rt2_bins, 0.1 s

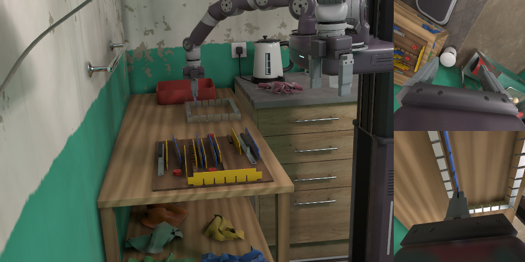R 470 -535 104, 0 1 -100, -100 0 0, 2. L 187 432 318, -1 0 -100, -35 94 0, 94. Base. Camera 560 1507 571, -4 -95 -30, -100 6 -6

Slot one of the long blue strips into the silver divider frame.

0 128 128 128 128 128 128 255 128 128 128 128 128 128 0 128 128 128
